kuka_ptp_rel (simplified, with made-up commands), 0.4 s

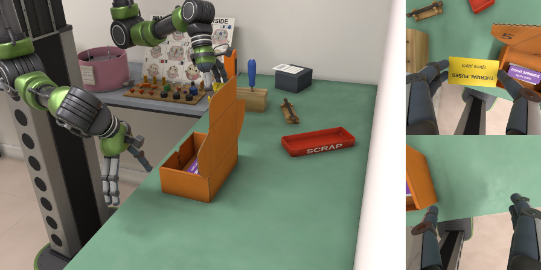R joints 19 1 98 42 -102 71, 489 -271 123, 20 1 -98, 7 -100 0, 126, tips 0 -76 146, 12 74 147, -12 74 147. L joints -10 0 114 20 -89 114, 501 147 205, 19 26 -95, 28 -94 -21, 85, tips 0 51 146, 12 -51 147, -12 -51 147. Torso joints 763. Base. Camera 1090 -875 696, -47 74 -48, 86 51 -5

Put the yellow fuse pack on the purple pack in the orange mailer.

L: PTP_REL {A1 -10.49, A2 1.77, A3 -10.81, A4 2.60, A5 15.54, A6 0.48}
L: GRIP(69.9)
